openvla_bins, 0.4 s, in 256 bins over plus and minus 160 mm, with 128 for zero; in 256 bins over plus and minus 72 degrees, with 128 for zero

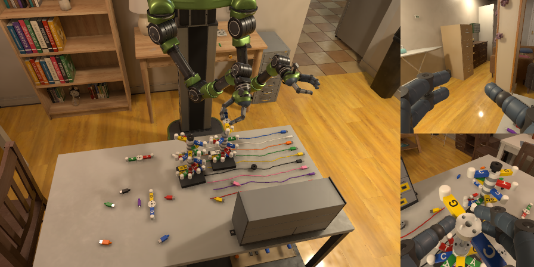R 121 -62 1165, -56 82 -12, -82 -53 20, 26, tips 0 -22 145, 12 17 146, -12 23 147. L 534 -213 1254, 73 52 -45, -68 60 -41, 43, tips 0 31 145, 12 -30 146, -12 -30 146. Base. Camera 1837, 2 -70 -72

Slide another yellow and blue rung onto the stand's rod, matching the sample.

127 140 140 128 128 128 22 128 128 128 128 128 128 128 128 128 128 128 128 128 128 128 88 128 128 128 128 128 128 128 128 128 128 128 128
